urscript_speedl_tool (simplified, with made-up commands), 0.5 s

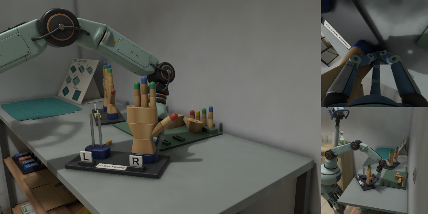R -42 334 861, -16 89 -43, 97 23 11, 0, tips 0 0 144, 6 6 148, -3 8 146. Base. Camera 372, -1 22 97, 100 3 0

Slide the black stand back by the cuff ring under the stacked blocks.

speedl(in_tool([-0.001, 0.000, 0.001, 0.00, 0.00, 0.00]), a=5)
rq_move(178)
set_thumb([0.000, 0.001, 0.002])
set_index([0.000, 0.000, 0.000])
set_middle([0.000, 0.000, 0.000])
set_base([0.000, 0.000, -0.002])
